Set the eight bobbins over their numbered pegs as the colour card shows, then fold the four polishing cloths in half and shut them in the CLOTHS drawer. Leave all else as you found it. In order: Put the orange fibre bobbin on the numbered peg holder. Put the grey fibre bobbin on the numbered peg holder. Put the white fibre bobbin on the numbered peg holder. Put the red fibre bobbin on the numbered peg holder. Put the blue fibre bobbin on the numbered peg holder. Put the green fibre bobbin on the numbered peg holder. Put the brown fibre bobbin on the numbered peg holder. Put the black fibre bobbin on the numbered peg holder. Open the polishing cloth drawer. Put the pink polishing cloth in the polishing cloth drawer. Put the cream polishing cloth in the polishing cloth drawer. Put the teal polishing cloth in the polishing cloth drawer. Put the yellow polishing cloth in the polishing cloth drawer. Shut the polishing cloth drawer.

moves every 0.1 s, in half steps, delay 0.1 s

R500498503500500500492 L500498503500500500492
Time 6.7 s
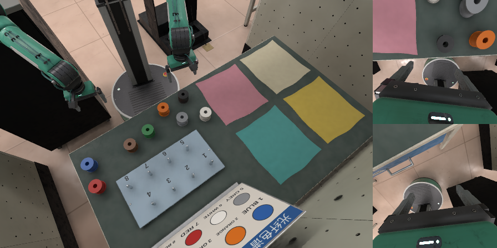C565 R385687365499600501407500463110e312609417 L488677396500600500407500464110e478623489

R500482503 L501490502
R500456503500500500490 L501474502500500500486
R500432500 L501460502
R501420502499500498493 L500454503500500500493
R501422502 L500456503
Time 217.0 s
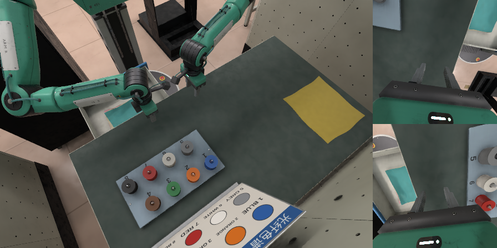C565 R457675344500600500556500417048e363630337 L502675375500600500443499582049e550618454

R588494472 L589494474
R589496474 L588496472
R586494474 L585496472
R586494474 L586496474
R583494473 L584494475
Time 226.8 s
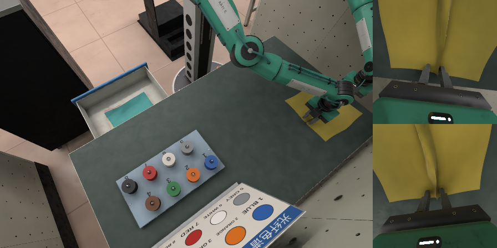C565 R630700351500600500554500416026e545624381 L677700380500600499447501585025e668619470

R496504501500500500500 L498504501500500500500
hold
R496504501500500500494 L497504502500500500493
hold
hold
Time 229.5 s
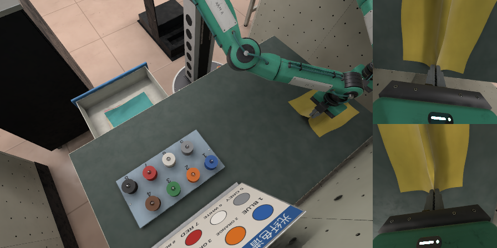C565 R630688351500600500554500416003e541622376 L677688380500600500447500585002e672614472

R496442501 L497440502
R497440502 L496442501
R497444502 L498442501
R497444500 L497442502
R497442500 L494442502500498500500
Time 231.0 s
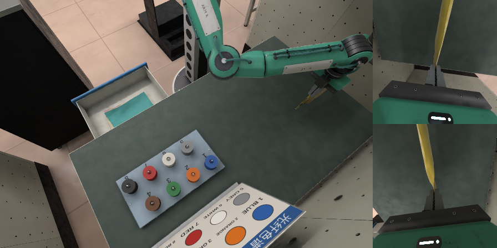C565 R614661360500600500555500416003e524619365 L661660391500600500445500583002e681606482

R449498529 L449496529
R449498529 L451498531
R451498531e461506492 L449498532
R451498528e459492484 L451498531
R451498528e460486481 L449496529e500502503
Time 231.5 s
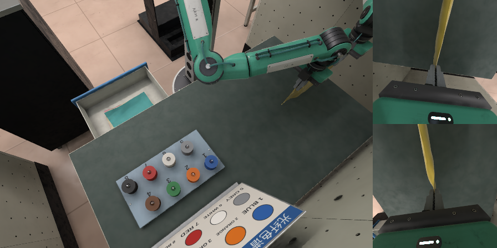C565 R602660368500600500556500417003e512623363 L648660399500600500444500583002e681608486

R449498529e459492486 L449498529
R451498531e461500492 L451498531
R451498531e461492490 L452498533
R454498528e465482484 L454498528
R457496526e467484487 L457498526
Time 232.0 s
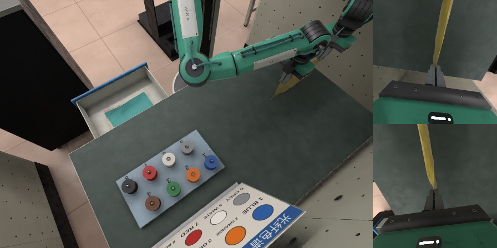C565 R589660376500600500556500417003e501621360 L636659407500600500444500583002e681609488

R463498524 L460498524
R468498520 L466496521
R471498518500498500500 L471498518
R475498514 L477498516500498500500
R481498512 L481498512
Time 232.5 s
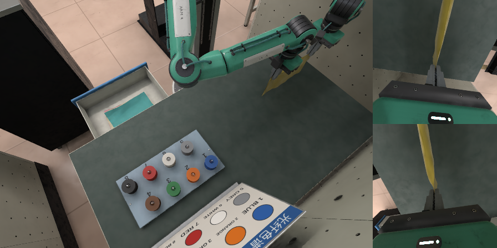C565 R581660381500600500556500417003e493620358 L627659412500600500444500583002e680611488

R486498508 L485498509
R492498506
hold
hold
hold
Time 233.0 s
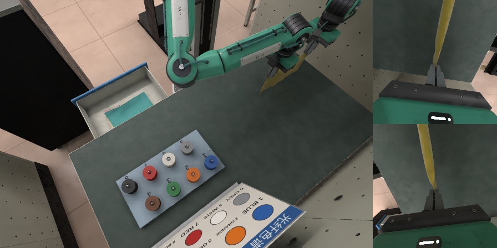C565 R579660382500600500556500417003e491620358 L625659413500600500444500583002e680612488

hold
hold
R501498502 L500498503
hold
hold
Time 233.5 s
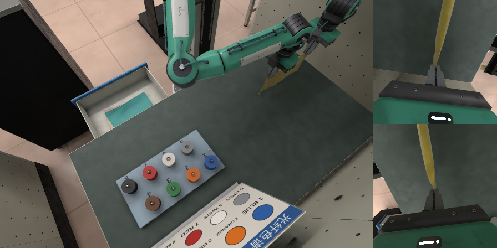C565 R579660382500600500556500417003e491620358 L625659413500600500444500583002e680612488

hold
hold
hold
hold
hold
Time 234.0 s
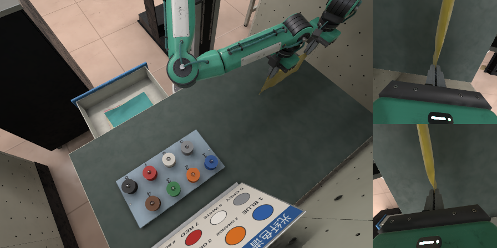C565 R579660382500600500556500417003e491620358 L625659413500600500444500583002e680612488

hold
B499498500
B497492500
B493483500
B490474500
B487467500
B484460500
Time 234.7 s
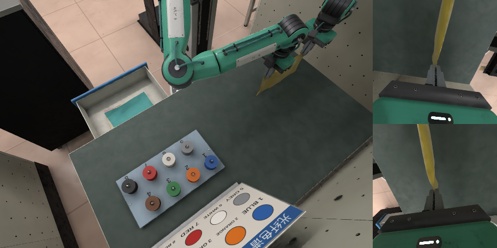C565 R573660381500600500556500417003e485620357 L619659412500600500444500583002e674612486

B481453500
B479447500
B477442500
L496498501 B476439500
B474435500
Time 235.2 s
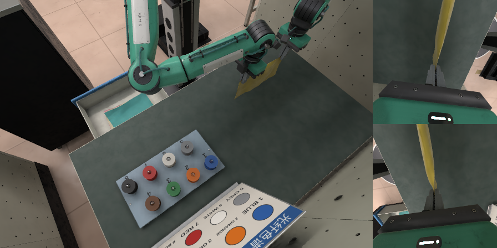C565 R547660375500600500556500417003e458620351 L592659406500600500444500583002e647612481

B473433501
B473431500
B473431500
B473431500
B473434501
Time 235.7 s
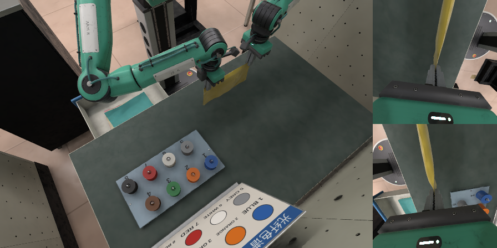C565 R510660367500600500556500417003e422620343 L556659398500600500444500583002e611612473

B475438500
B476441500
B479445500
B481452500
B483458500
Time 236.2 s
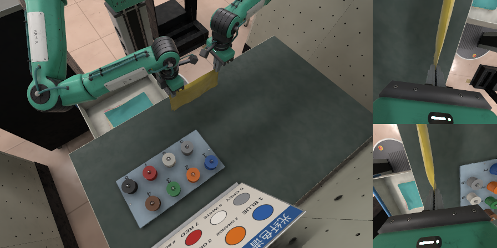C565 R476660359500600500557500418003e389620335 L522659391500600500443500582002e577612465

B486465500
B489472500
B492480500
B495489500
hold
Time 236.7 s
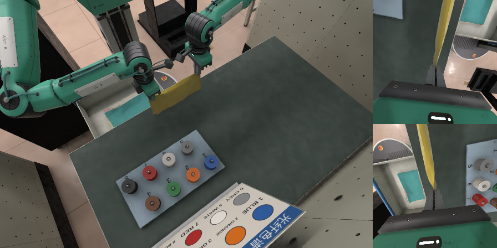C565 R458660355501600500557500418003e371620331 L504659386500600500443500582002e559612461

hold
hold
hold
hold
hold
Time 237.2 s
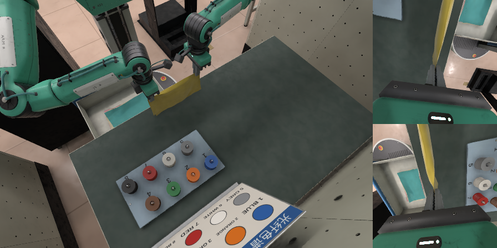C565 R458660355500600500557500418003e370620331 L503659386500600500443500582002e558612461

hold
hold
hold
R484500502 L486500501
R468500502 L468500502
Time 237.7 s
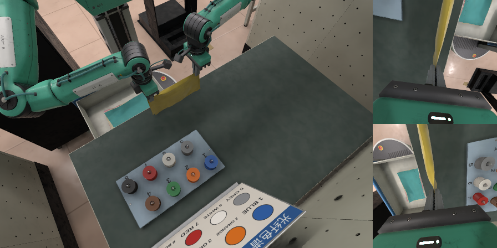C565 R457660355500600500557500418003e370620331 L503659386500600500443500582002e558612461

R451502503 L450500504
R440502504 L438500502
R428502503 L428502503
R423502502 L421502503
R420504504 L420504504
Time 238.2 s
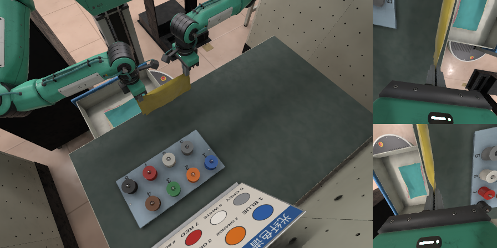C565 R445660355501600500557499418003e357620331 L491660387500600500443500582002e554616454

R420504504 L420504504
R420506504 L420504504
R420506501 L418504503
R420510499 L420510499e465496441
R424518493 L424518493e465490441
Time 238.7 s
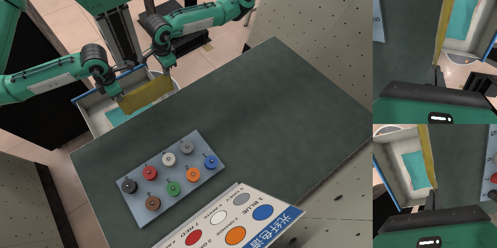C565 R424662356501600500557500418003e335615334 L470661387500600500443500582002e544622441

R429530487 L431528486e458502449
R437538481 L437538481
R446548476 L447548478
R454556477 L456556479
R468564482 L468566482
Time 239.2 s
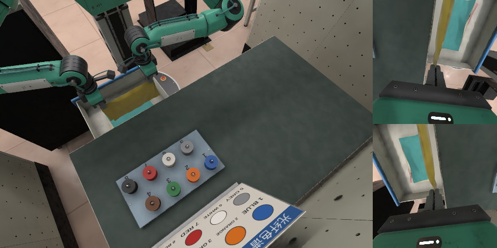C565 R407670352500600500557500418003e315608341 L452670383500600500443500582002e532624429

R480568488 L480570488
R494564492 L492564493
R500556497 L502556499
R503542500 L503542500
R501528502 L501528502
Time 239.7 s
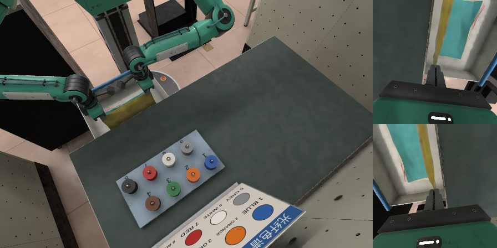C565 R402687348500600500557500418003e312610345 L447687380500600500443500582002e526631429

R500512503 L501514502
R500504503
hold
hold
hold
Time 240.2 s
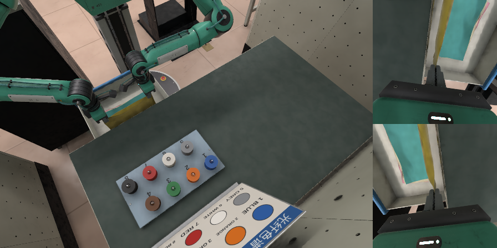C565 R402691348500600500557500418003e312612345 L448691380500600500443500582002e526632431

hold
R502496503
hold
hold
hold
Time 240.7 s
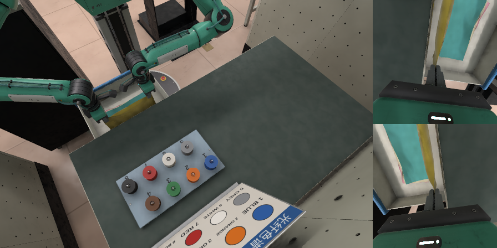C565 R402691348500600500557500418003e313612345 L448691380500600500443500582002e526632430

hold
hold
hold
hold
R500506503 L501506504
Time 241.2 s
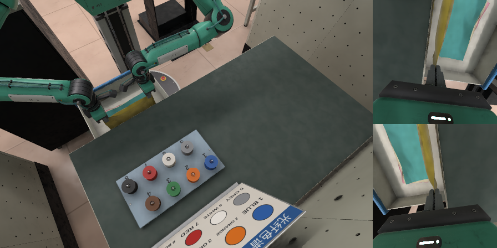C565 R402691348500600500557500418003e313612345 L448691380500600500443500582002e526632430

R499514506 L499514506
R498522507 L498522507
R496528508 L496528508
R494534512499500498500 L494536512
R491538517 L491540517499500498500
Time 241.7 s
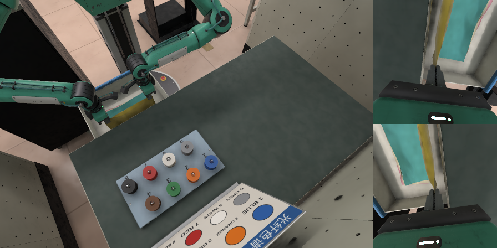C565 R401697349500600500557500418003e313614346 L447696381500600500443500582002e525634432

R488538520496500498500 L488538520496500498500
R486536521495500496500 L486536521495500496500
R486534524494500495500 L484536525494500495500
R484534525494500495500 L484534525492500496500
R484534528492500496500 L484534528492500496500
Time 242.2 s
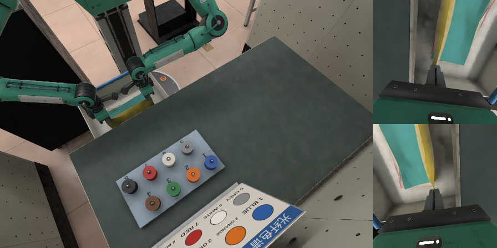C565 R398707354503600496556495418003e311617349 L444706386503600496444505582002e522639434

R484532528492500496500 L485532527495500496500
R482530529494500495500 L482532529495500496500e486514505
R481530528495500496500 L482530529495500496500
R481530528495500496500e493506511 L481530530495500496500
R482528529495500496500 L481530530495500496500
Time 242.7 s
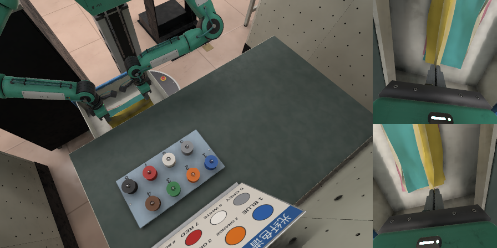C565 R393716361506599491556489418003e308620353 L439715392506599491444511582002e518644437

R481528530495500496500 L482530529495500496500
R480528533495500496500 L482528529495500496500
R482528532495500496500 L479526532495500496500
R479526532495500496500 L479524532495502496500
R479522532495500496500 L479522532495500496500
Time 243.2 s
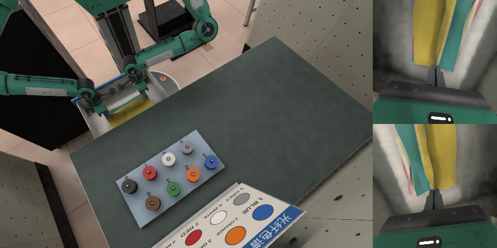C565 R388723369509599486556483419003e306622357 L434723400510599487444516581002e514649441

R479520532 L481520530496500498500
R484516528496500498500 L482518529496500498500
R486512524 L487514523
R489510519499500498500 L489510519
R493506513499500498500 L493506513499500498500
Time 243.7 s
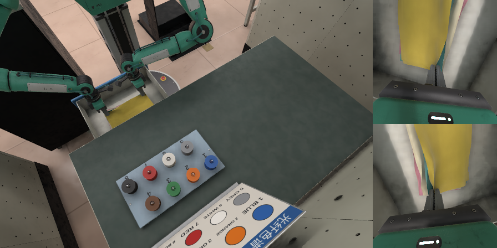C565 R384728375511598483556480419003e304624361 L429728407511598483445520581002e510653444

hold
hold
hold
R501500502 L500500503
hold
hold
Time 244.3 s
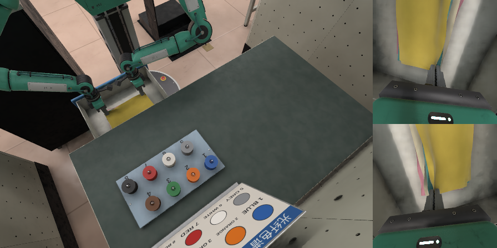C565 R383729376512598483555479419003e303624362 L429728408512598483445521581002e509654445

L501498502
hold
R500498503500500500530 L501498502500500500530
hold
hold
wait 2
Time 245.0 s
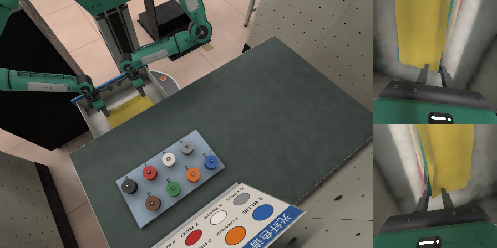C565 R383729377512598483555479419033e303624362 L429728408512598483445520581032e509654445

hold
R496490505 L498490507
R495480509 L495480509
R494476512 L494476512
R494478512 L494480512e502496493
R496486508 L496488508
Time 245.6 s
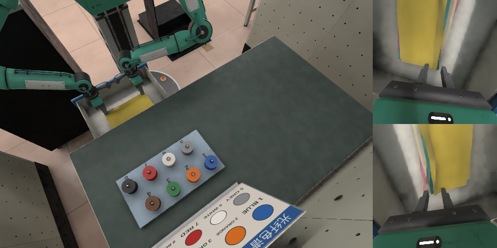C565 R382726378512598483555479419033e302623362 L428725409512598483445521581032e509654445

hold
hold
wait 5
R501494502 L500496503
R501484502e502486496 L500486503e500486500
R500470500e503470498 L501472502e500470500
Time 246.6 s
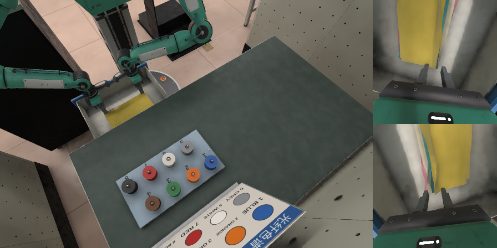C565 R382724379512598483555479419033e301622362 L427724410512598483445520581032e509654444

R498458501e502458499 L501458502e500458500
R500448503e499452498 L500448503e502456499
R500446503e499454498 L500446503e502456499
R501452502e499456498 L501452502e502456499
R501456502e500458500 L501456502e500456500
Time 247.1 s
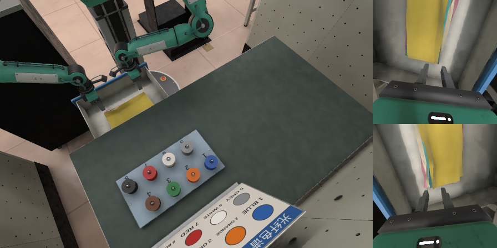C565 R381713379512598483555479419033e301611362 L427713410512598483445521581032e509644444

R501454502e502456499 L500456503e500456500
R500454503e500456500 L500454503e500456500
R500458503e500458500 L500458503e500458500
R500458503e500460500 L501458502e500458500
R500456503e502458499 L501456502e500458500
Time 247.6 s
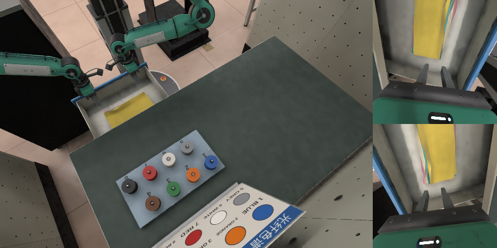C565 R381702378512598483555479419033e301600362 L427702410512598483445520581032e509633444

R500456503e502458499 L501456502e500458500
R501460502e503460500 L500462503e499458498
R501472502e504466502 L500472503e497460500
R500486503
hold
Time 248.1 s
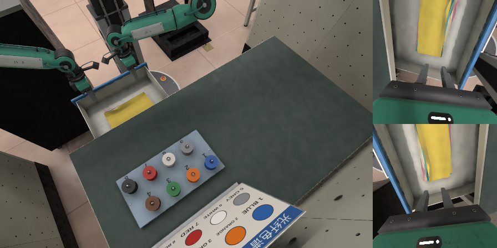C565 R382692378512598483555479419033e301590362 L427692410512598483445520581032e509622444

hold
hold
hold
R502498519500500500497 L516492505498496501500
R501500537501500502500 L535486509500492503500
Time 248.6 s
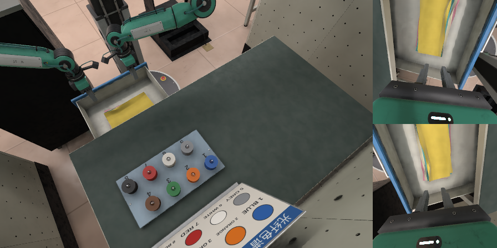C565 R381692379512598483555479419033e301589362 L427692410512598483445520581032e509621444

R503500559502502503494 L555480513502488503500
R503500572505502504500 L568476516504484505500
R501502583506500505494 L579472517505482506500
R501504586506500505500 L582470517505482506500e572468540
R502504587506500505495 L582470517505482506500e572464540
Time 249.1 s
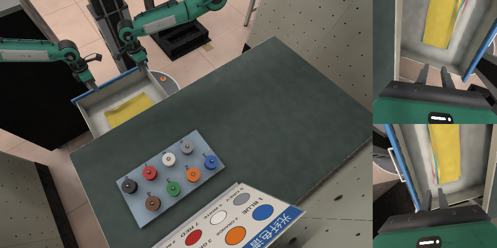C565 R382693393509599487555484418018e303596366 L441687412510599487435517574032e522618451

R500504588506500505500 L582472517505480506500e568464546
R502504587506500505496 L582472517504480505500e565464551
R502504587506500505500 L582470517504480505500e561460552
R502510584505500504497 L582470517505482506500
R500520578505500504500 L584472516505482506500
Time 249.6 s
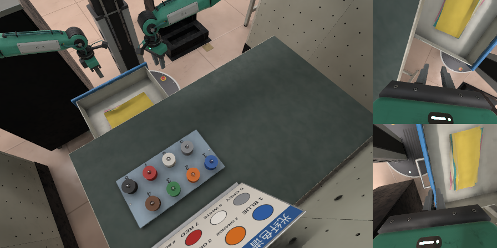C565 R382694415505600492556491418007e306606375 L463679416506599492423510563032e540608464

R502544552 L582472517505482506500
R503566523502500503500 L580472519506480505500
R502572506501500502500e526526508 L575472515505482504500
R503566498 L567476511504484505500
R500552497 L551482511502488503500
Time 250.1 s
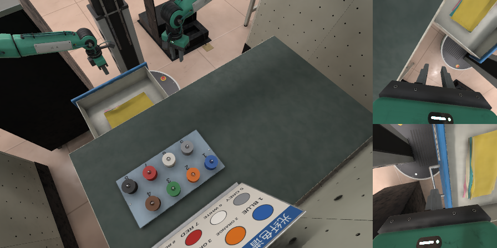C565 R383707426503600495556494417000e311615382 L484672420502600498413503549032e553596478

R500536500 L536486510501492502500
R498516501 L518492506501496502500
R500504500
hold
hold
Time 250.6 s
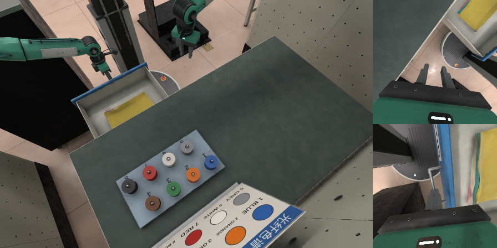C565 R383715426503600495556494417000e314617383 L492669422500600500410500543032e557591485

L498498501
hold
R497500502
L497498500
hold
L498498501
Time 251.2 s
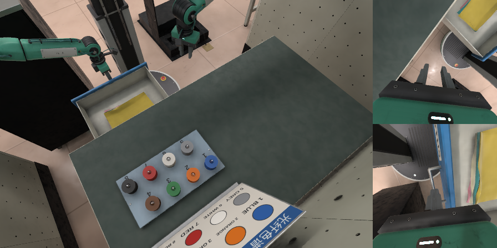C565 R383715426503600495556494417000e314617383 L492669421500600500410500543032e557591484

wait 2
R505500494499500498500
R512500483496500498500
R519500472495500496500
R523498467494500495500
R528500461491500495500
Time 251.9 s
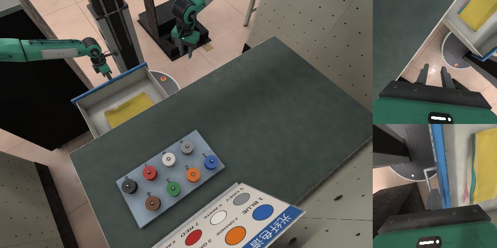C565 R385715423504600493556492417000e314617382 L492669421500600500410500543032e557591484

R533500451488500491500
R538500445487500490500
R539498442487500490500
R539498442487500493500
R539498442487502493500e518502484
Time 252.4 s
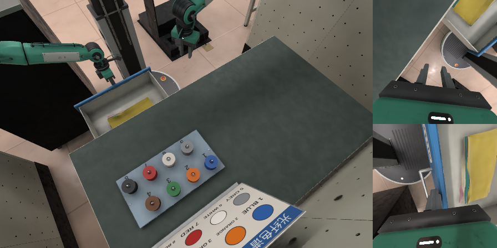C565 R393715411511598485555482419000e316618380 L492669421500600500410500543032e557591484

R539498442485502491500
R539498442487500490500
R539498442487500490500
R539498442485500491500
R537498443485502491500
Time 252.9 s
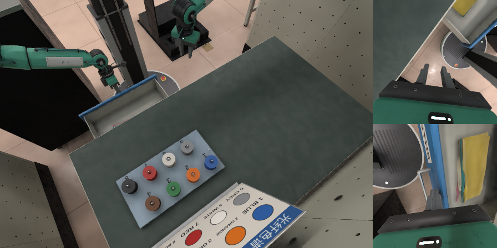C565 R403716398517595475554470421000e320618377 L492669421500600500410500543032e557591484

R537496443484502489500
R539498439484500489500
R537496440484500489500e520504487
R537498440484502489500
R537498443484502489500
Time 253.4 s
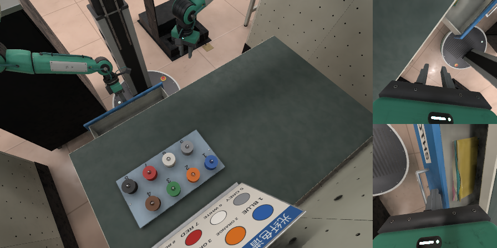C565 R412716384524590464551457426000e324620375 L492669421500600500410500543032e557591484

R537498440484500489500
R537498443484500489500
R535496445484502489500
R532496450485502491500
R527496453485502491500
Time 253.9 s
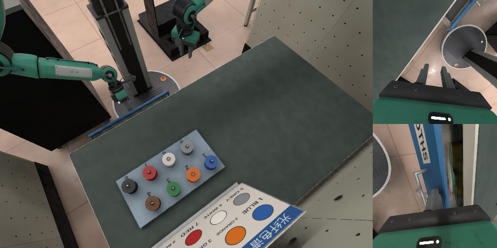C565 R421716371532583454547444431000e329621374 L492669421500600500410500543032e557591484

R523496462488500491500
R517496469491500495500e514502492
R513496477
R508496484496502498500
hold
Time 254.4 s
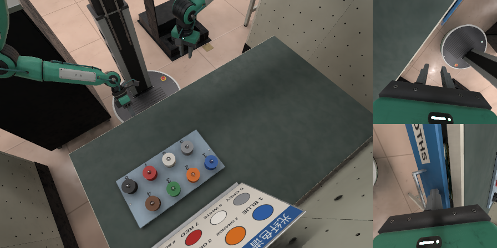C565 R426717363536577448544437436000e332623373 L492669421500600500410500543032e557591484

hold
hold
R501496492
R504496489
R506496485
R508496484
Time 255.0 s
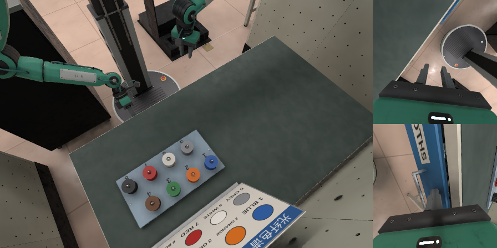C565 R427717362536577447543436436000e333623373 L492669421500600500410500543032e557591484

R508496484
R506496485
hold
hold
hold
R494482505497500500507 L496498505500500500507
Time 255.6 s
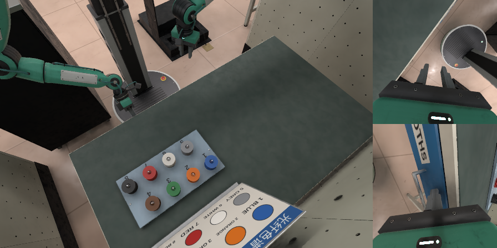C565 R429717360536577448543436436000e334623372 L492669421500600500410500543032e557591484

R484466518497502500511 L496498511499500498520
R471450538 L495498516
R460440546503502500521 L494498522500500500513e503494508
R452434545512506503500 L493498523
R445436537521510507523e454460480 L494500522500500500513
